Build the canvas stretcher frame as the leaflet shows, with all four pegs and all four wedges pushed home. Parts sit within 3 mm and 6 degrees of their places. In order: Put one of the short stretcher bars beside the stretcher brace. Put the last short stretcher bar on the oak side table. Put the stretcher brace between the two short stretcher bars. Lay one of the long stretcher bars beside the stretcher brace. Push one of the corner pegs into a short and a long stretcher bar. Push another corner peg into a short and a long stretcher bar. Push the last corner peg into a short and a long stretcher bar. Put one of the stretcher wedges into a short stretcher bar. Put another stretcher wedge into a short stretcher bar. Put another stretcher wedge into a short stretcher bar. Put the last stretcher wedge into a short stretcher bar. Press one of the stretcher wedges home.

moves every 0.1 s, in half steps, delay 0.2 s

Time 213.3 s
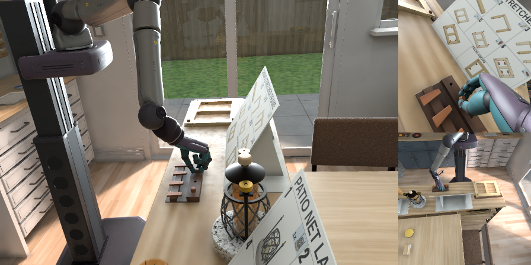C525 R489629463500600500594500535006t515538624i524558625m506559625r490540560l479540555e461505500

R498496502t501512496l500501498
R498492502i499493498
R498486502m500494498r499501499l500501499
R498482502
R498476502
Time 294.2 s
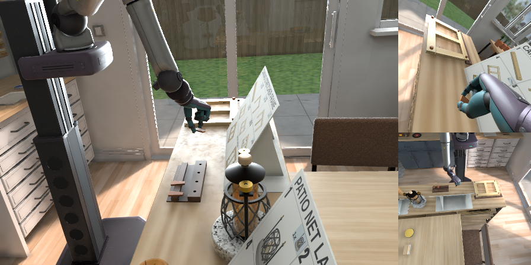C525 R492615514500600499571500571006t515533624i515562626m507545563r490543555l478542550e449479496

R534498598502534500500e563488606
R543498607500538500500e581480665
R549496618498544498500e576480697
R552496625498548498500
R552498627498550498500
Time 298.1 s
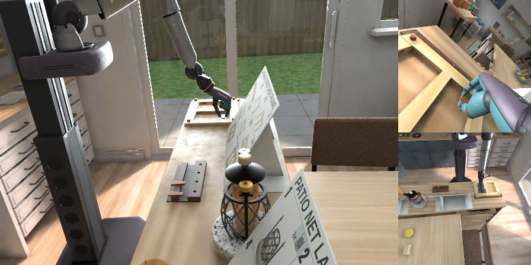C525 R518632580500600498600500497006t516533624i515562626m507545563r490543555l478542550e463496582

R497502492
R497498490
R498498488
R498498486
R496498483
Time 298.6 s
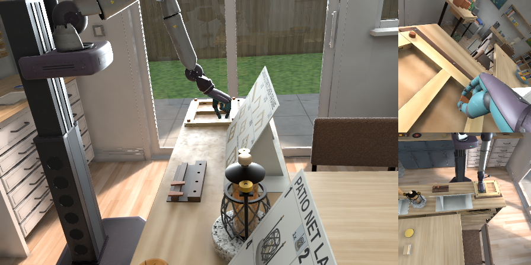C525 R518633579500600498600500497006t516533624i515562626m507545563r490543555l478542550e464497581

R497498481500502500500
R497498481
R498498484
R498500484
R498498484
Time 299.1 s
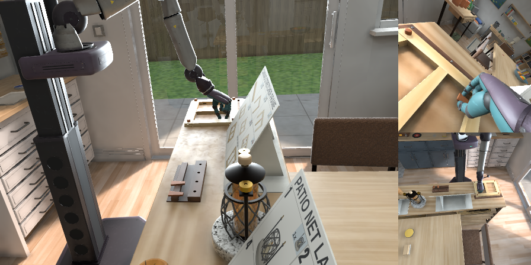C525 R518633576500600498600500496005t517534624i516561625m507545563r490543555l478542550e465497579

R498498498
Rt499512496i502489496
hold
hold
hold
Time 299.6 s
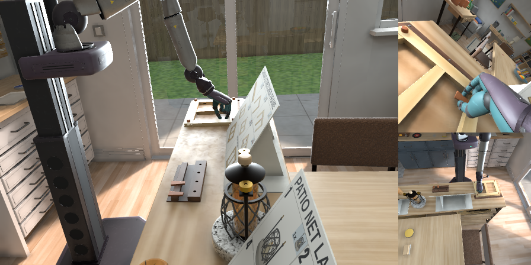C525 R518633575500600498600500496004t516534624i516560625m507545563r490543555l478542550e465497578

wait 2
R498498498
R497498493
R497498492
R497498490
hold
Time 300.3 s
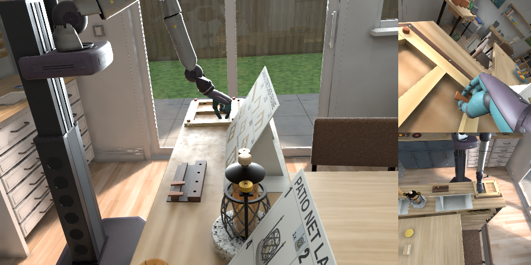C525 R518633575500600498600500496003t515535624i516561625m507545563r490543555l478542550e465497578

hold
hold
hold
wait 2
R497498495
R497498493
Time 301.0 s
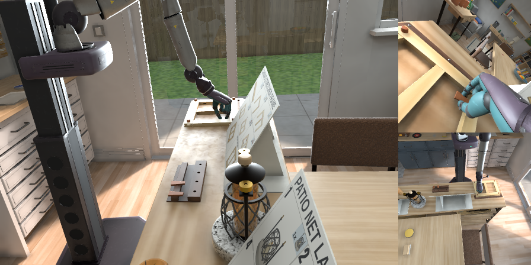C525 R518633574500600498600500496003t516535624i516561625m507545563r490543555l478542550e465497577

R497498492
hold
hold
hold
hold
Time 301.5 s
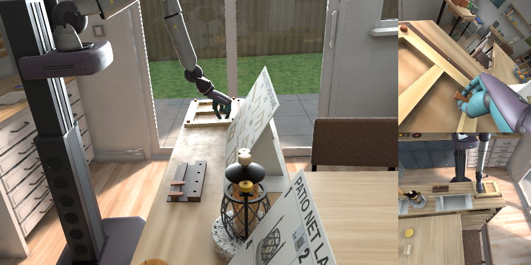C525 R518633574500600498600500496003t517535624i516561625m507545563r490543555l478542550e465496576

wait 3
Rt500508498i501492498
R497496495t500503499i500497499
Rt500499500i500501500
Rt500498500i500502500
hold
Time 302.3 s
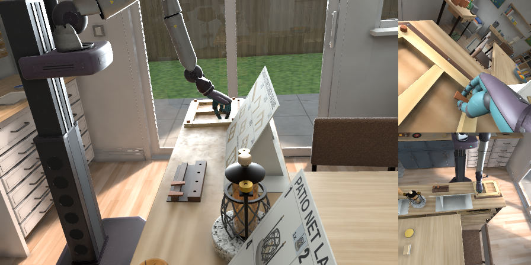C525 R518633574500600498600500496004t517534624i516561625m507545563r490543555l478542550e466496576

hold
Rt500499500m500500501
Rt499498500m500500502r500499502l500499501
Ri499501500m500499504r500498506l501498505
Rm500498508r500498504l501497505
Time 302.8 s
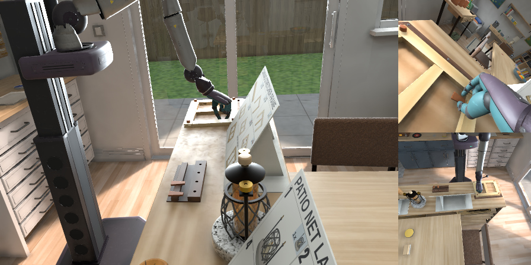C525 R518633573500600498600500496007t517532624i516563625m507545563r490543555l478542550e465496576

R498498500t499499500m500499504r500498506l501498506
Rm500498505r500499505
Rm500499504
Rl500500502
Rr500500502
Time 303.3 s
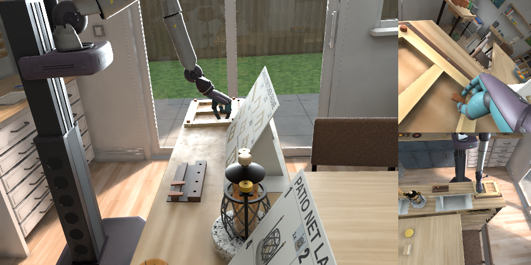C525 R518633574500600498600500496008t516530624i515564625m507543570r490540563l479539557e465496576

Rm499501501
hold
R498500502t500502500i500497499
R499502506502498498500t500503499i501496499m500501498r500500498l501501498
R499504510504496499500t500501500i500498500m500501501r500500499l501500500
R498504512504494499500t500502500i500498500m500500499r500500498l500500499
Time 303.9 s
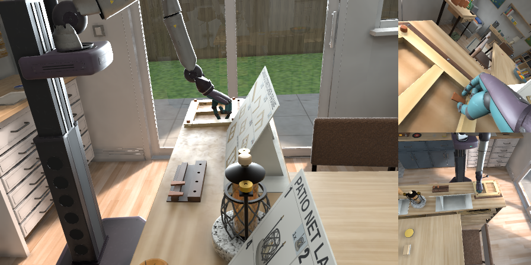C525 R518633574500600498600500496007t516531624i515563625m506543573r490540566l478539559e465496576

R499502508i500498500m500500498r500501498l500500498
Rt499499501i499501501m500500501r500500501l500500501
Ri499502501
hold
Rt500506500i501494500
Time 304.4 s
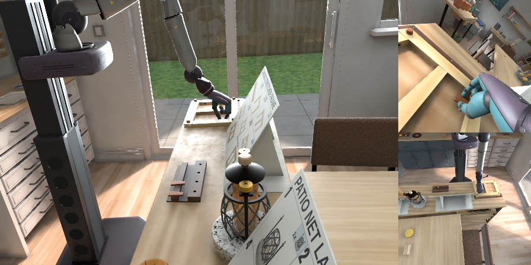C525 R518633576500600500600500499005t515532624i515561626m506543573r490540565l479539558e466497575

Rt500505500i501495500
Rt501506498i501493498m500500499r500500499l500500499
Rm500500497r500500497l500500498
R496500501t501507498i501493498l501500497
R490500503m500500497r500500497
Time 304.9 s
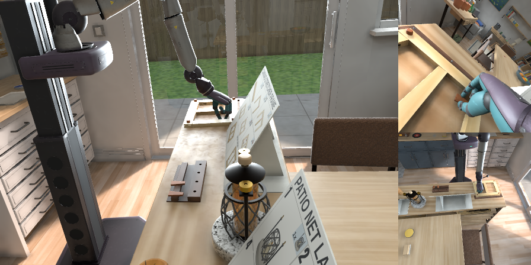C525 R518633576500600500600500499002t515535624i516558626m506544574r490540565l478539559e466497575

R483502506500502500500m500500497r500501498l501501498
R481502507502504500500r500501498
R479502507m500500498l500501499
R479502507500504502500
R479502507500504502500
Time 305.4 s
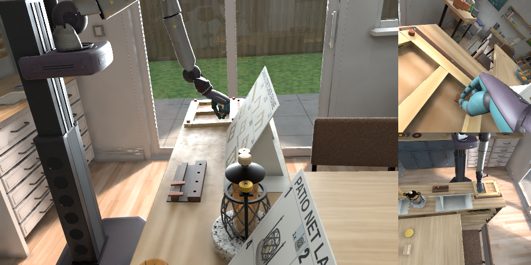C525 R516633577501600500600499498000t516540623i516554625m506544569r490541561l479540556e466496576

R478502509
R479502507500504500500
R479502507
R483502506
hold
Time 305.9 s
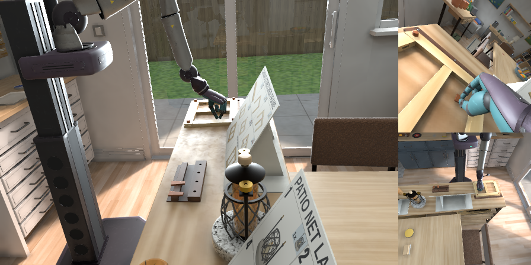C525 R513633579500600500600500495000t516540623i516554625m506544568r490541561l479540555e464496579

Rt499500500i500499500
R494502499t499496500i499503500m500500502r500500502l500500502
Rt500491501i499508500m500500505
Rt500490501i499510500m500500505r500501503
Rt500492501i499510501m500499503r500500502l500500502
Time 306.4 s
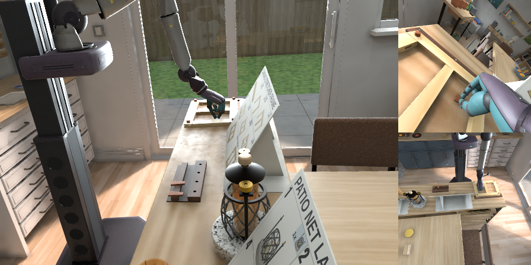C525 R511633579501600500600499495000t515538623i516555625m506544569r490541562l479540556e463496581

Ri499508501m500500502r500500502
R498498498t500499500i499505501m500500501
R498494498i499502500r500499501l500499501
R498486498500502500500i500499500r500499501
R498476498i500497500
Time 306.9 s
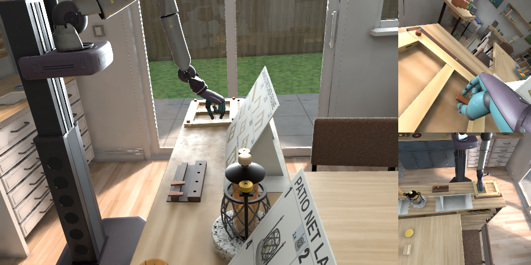C525 R511633580500600500600500495011t515529624i515567626m506544574r490541565l478540559e463496581

R498464500
R498452498l501500500
R498456498
R498470498
hold
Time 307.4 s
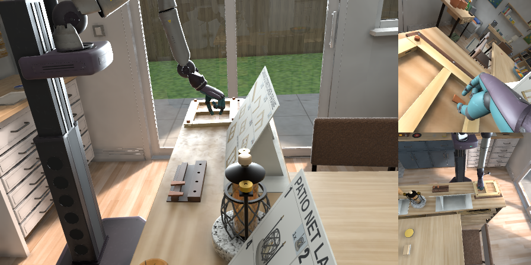C525 R511627580500600500600500494010t515529624i515564626m506544574r490540566l479539559e462491581

hold
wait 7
Rt500497501i500505501
Rt499485502i499518502
Rt499470502i499530501
Rt500465498i500534497
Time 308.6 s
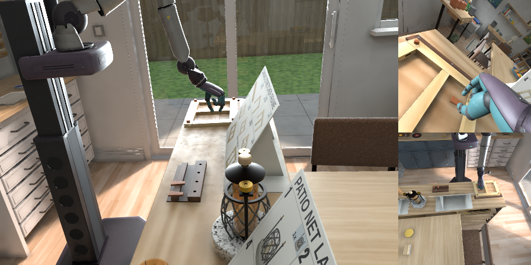C525 R511625580500600500600500494011t515529624i515565626m506544574r490540566l479539559e461488581

Rt501473497i501524496
Rt501485497
hold
hold
R499506496t500505501i500496501
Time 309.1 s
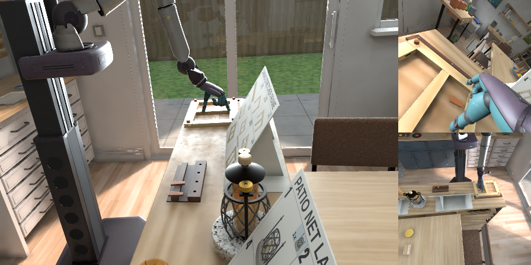C525 R511625580500600500600500494070t515489623i515604624m506544574r490540566l479539559e461488581

R501514496t500511501i500489501
R501520494500502500500t500514501i500484499
R501522494t500512498i500486495
R501522494500502500500t499511492i500485484
R501522494500502500500t500512484i501488484
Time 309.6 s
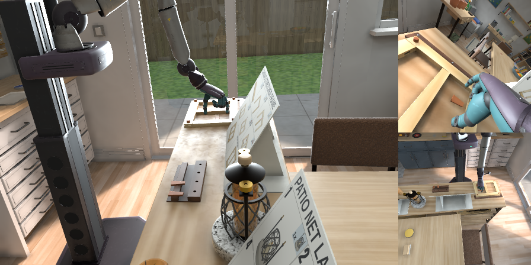C525 R511627579500600500600500493052t515500624i515591624m506544574r490540566l479539559e461490581

R501516496t500510485i501490489
Rt501511490i501490497
Rt502511496i501495500
Ri501495500
Rt500500499i501497499m500500499r500500499
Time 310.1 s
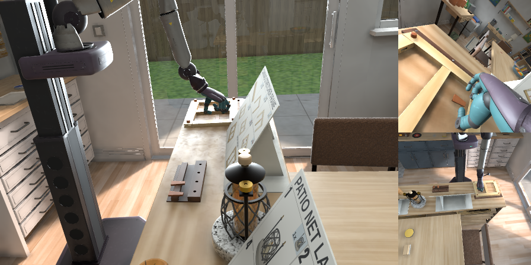C525 R512631579500600500600500492025t516518608i517572608m506544574r490540566l479539559e463494581

Rt499498500i500498500m500499500r499500500
Rt499500500m500499500r500500501
Rt501504500m500500501r500500501
R496502497t500502499i500498499m500500499r500500499
R496508497t501502500i500500499m500501500r500500499
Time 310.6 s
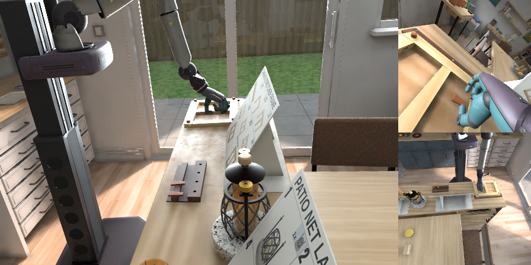C525 R512631579500600500600500492018t516523607i517568608m506543574r490540566l479539559e463494581

R499516496t500501500
R498520498i500501500
R498522498
R498522498
R498518498
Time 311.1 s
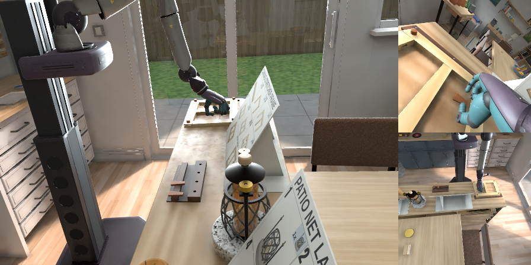C525 R512634578500600500600500492016t517526607i517568607m506544574r490540566l479539559e463496581

R498514498
R498508498
hold
hold
hold
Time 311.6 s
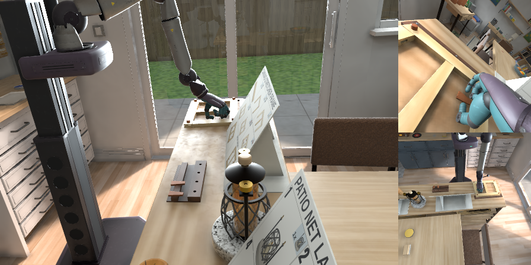C525 R512637578500600500600500492016t517526607i517568607m506544574r490540566l479539559e464500581

hold
R498500500
R498502500
R498504500
R498504498
R498504498
R498504498
R498504498
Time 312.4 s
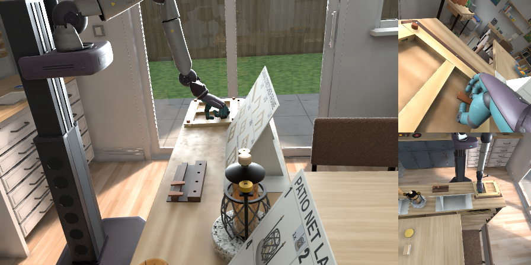C525 R512638578500600500600500492016t517526607i517568607m506544574r490540566l479539559e464501581

R498504498
Ri500500501
R498498498
hold
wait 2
Ri499501501
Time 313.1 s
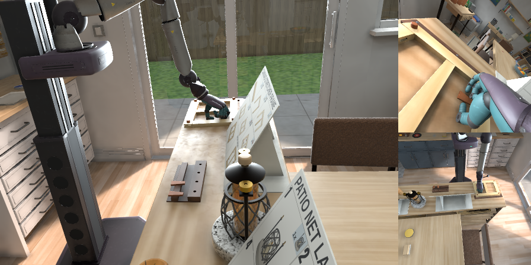C525 R512638578500600500600500492016t517525606i517568607m506544574r490540566l479539559e464501581

hold
Rt500505500i500495501
Rt501505500i501495500
Ri501495500
Ri501495500
Rt500501500i500495500
Rt500502500i500495500
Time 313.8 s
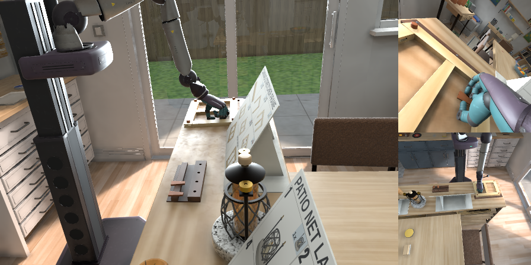C525 R512638578500600500600500492009t518530607i518564608m506544574r490540566l479539559e464501581

Rt500503500i501495500
Rt500500499i500499499
Rt500502498i500497498m500500497r500500498l500500498
R498502500r500500497
Rt501504499i501496499m500500497l501500497
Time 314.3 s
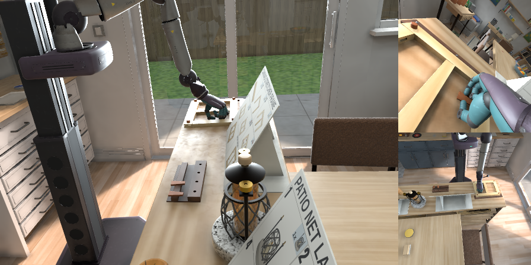C525 R512638578500600500600500492006t518531607i518559608m506544574r490540566l479539559e464501581

Rt500503499m500500497r500500497
R498500498m500500497r500500497l501501498
Rm500500497l500500498
Rm500500497r500500497l500500498
hold
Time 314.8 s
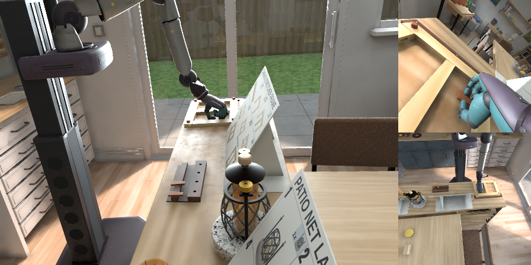C525 R512638578500600500600500492005t518532606i519559608m506544569r490540561l479540555e464501581

R498500498m500500497r500501498l500501498
hold
R498498500
Rr500501499l500501499
hold
R498500498
hold
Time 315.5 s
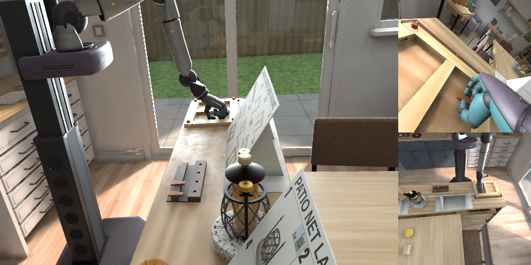C525 R512638578500600500600500492004t518533606i519559608m506544565r490541558l478541552e464501581

hold
R498498498
R498496498
R498490498
R498482498
R498476498
R500470500
R499466508
R501464520
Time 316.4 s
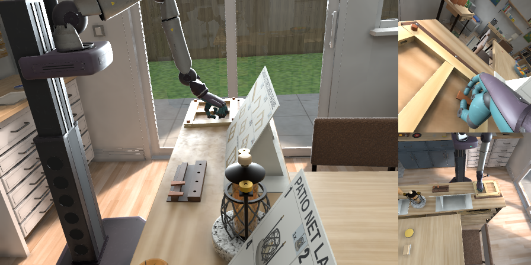C525 R512636578500600500600500492004t518533606i519559608m506544565r490541558l478541552e464499581

R502472541
R503482561
R505490576
R506496580
R504498581500502500500
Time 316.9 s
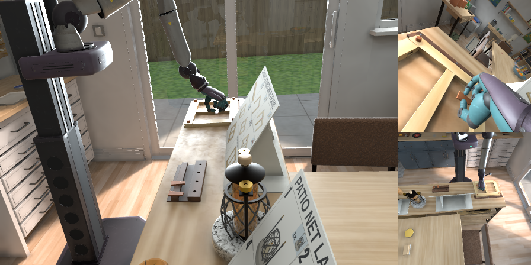C525 R512630584500600500600500492004t518533606i519559608m506544565r490541558l478541552e460494586

R505498576
R504498555
hold
hold
R498498500
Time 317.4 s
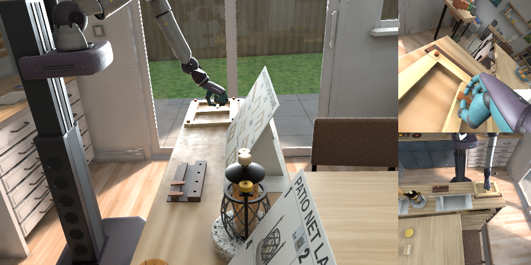C525 R514630600500600500600500492004t518533606i519559608m506544565r490541558l478541552e450498602

hold
hold
hold
hold
hold
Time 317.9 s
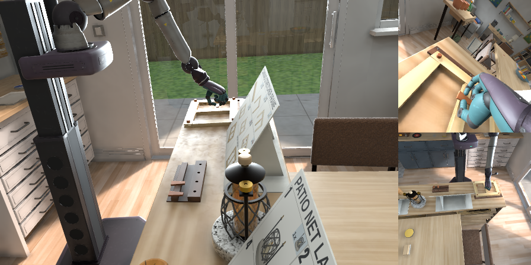C525 R514630601500600500600500491004t518533606i519559608m506544565r490541558l478541552e449498603

Ri500495497r499501500
hold
R499500496500498500500
R499504494500494502500
R499508492499492504500
R499510494501492504500
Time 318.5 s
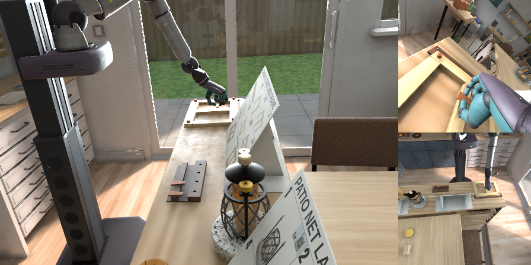C525 R514630601500600500600500492004t518532607i518559608m506544565r490542558l478541552e449498603

R499512496
R498510498
R496508497
R496506497
R498504498
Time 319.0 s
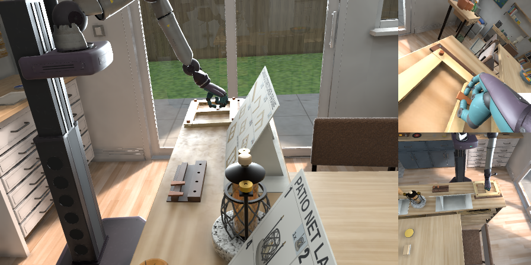C525 R514633601498600500600502496004t518532607i518559608m506544565r490542558l478541552e453499599

hold
hold
R498500498
hold
hold
Rt500501499i500497498
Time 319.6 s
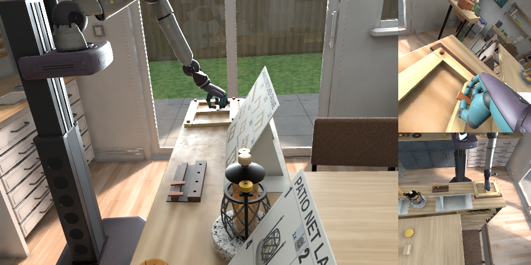C525 R514633601498600500600502496004t518533607i518559608m506544565r490542558l478541552e453500599

Rt500501500i500499500
Rt500498500i500502500
Rt500496501i500504500
Rt500492501i499509499m500500501r500499501l500499501
Rm500499505r500500503l501498503
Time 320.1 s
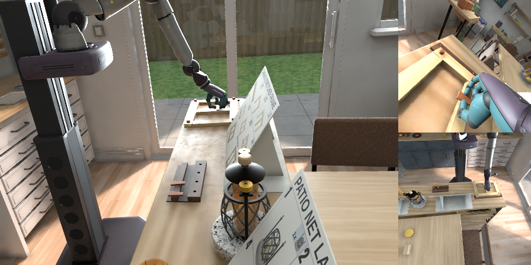C525 R514634601498600500600502496006t518532606i518560608m506544565r490542558l478541552e453500599

Rt499497499m500500506r500500504l501498505
Ri500501500m500500506r500499503
Rm500500505r500500502l500500503
Rr500500502l500500503
Rr500500502l500500502
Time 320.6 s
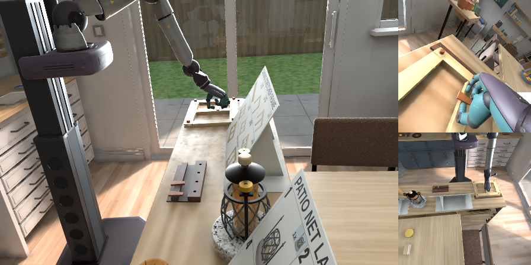C525 R514634601498600500600502496016t517525606i517568607m506544571r490541562l479539557e453500599

Rr500500502l500500502
Rr500500502
hold
Rr500499501
R498496498
R498492498r500499501
R498484498
R498478498
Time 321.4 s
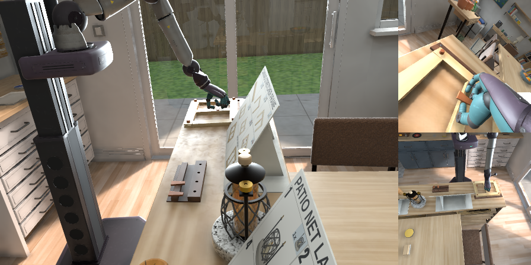C525 R514633601498600500600502496016t517525606i517568607m506543574r490541566l478539560e453500599

R497472506
R496468514500502498500
R497466520501502496500
R497470520
R498478514
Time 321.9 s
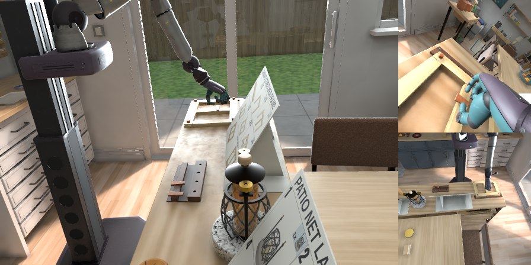C525 R514629602498600500600502496016t517525606i517568607m506543574r490540566l478539560e451496600

R497486506500500498500
hold
hold
hold
hold
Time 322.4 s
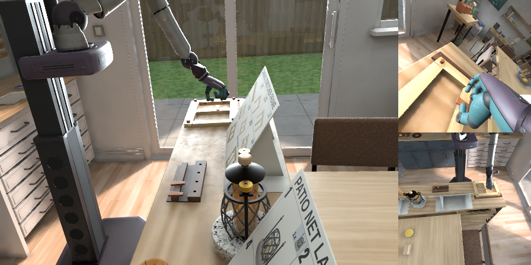C525 R514625604500600500600500495016t517525606i517568607m506543574r490540566l478539560e447494603

hold
hold
R499500496
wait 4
Rt501499503i499502505
Rt501491512i498512514
Rt500477518i497526517
Rt499469514i499529511
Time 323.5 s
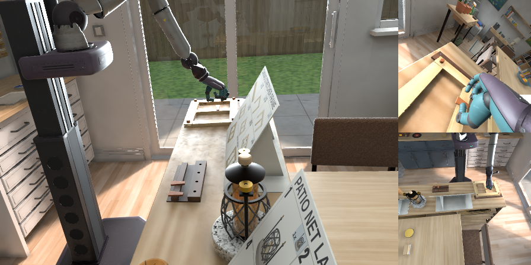C525 R514626604500600500600500495017t517525608i517570611m506543574r490540566l478539560e448494603

Rt499473505i501523502
Rt498485499i501512498
Rt498493498
hold
hold
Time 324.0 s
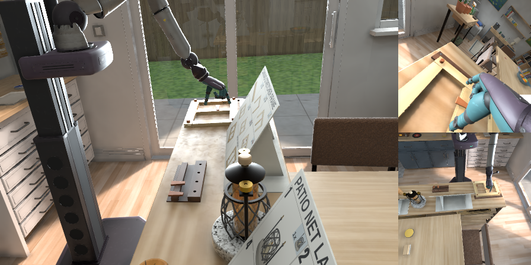C525 R514626604500600500600500495069t516490624i515605624m506543574r490540566l478539560e448494603

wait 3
Rt500511501i500490502
Rt500517501i500482502
Rt500515501i500483501
Rt500513500i500488500
Rt500514500i500488500
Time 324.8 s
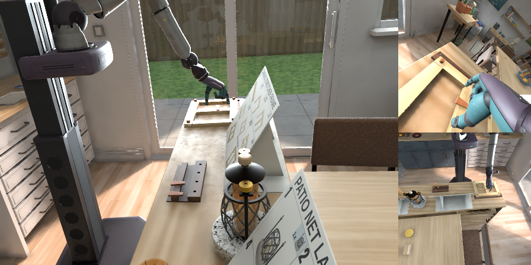C525 R514626604500600500600500495052t515501624i515592626m506543574r490540566l478539560e448494603

Rt500513500i500487500
Rt500512500i500488500
Rt500509500i500488500
Rt500508500i500495500
Rt500503500i500495500
